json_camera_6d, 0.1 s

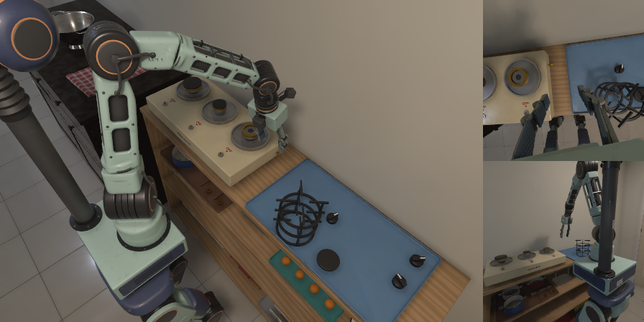R 96 -63 1040, 15 49 86, 76 49 -42, 69. Base. Camera 980, 1 -65 -76
{"arm": {"position": [0.096, -0.063, 1.040], "rotation": [0.628, -0.717, 0.303, 0.764, 0.494, -0.415], "gripper": 0.069}, "base": [0.000, 0.000, 0.000]}

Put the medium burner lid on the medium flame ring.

{"arm": {"position": [0.123, -0.028, 1.008], "rotation": [0.616, -0.713, 0.335, 0.778, 0.482, -0.403], "gripper": 0.069}, "base": [0.000, 0.000, 0.000]}
